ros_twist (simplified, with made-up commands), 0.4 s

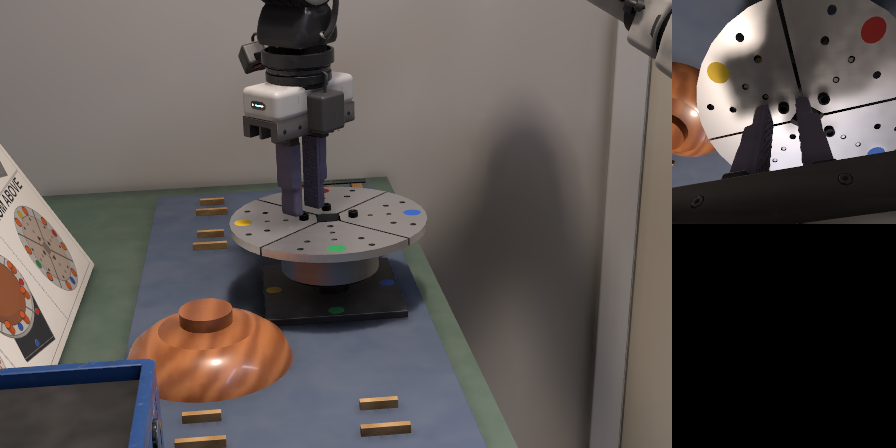R 684 -2 116, 0 1 -100, -62 -79 -1, 22. Camera 589 959 446, 6 -94 -35, -100 -6 -3

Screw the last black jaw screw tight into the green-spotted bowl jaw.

twist: {linear: {x: -0.026, y: -0.154, z: 0.016}, angular: {x: 0.00, y: 0.00, z: 1.16}}
gripper: {position: 0.022}
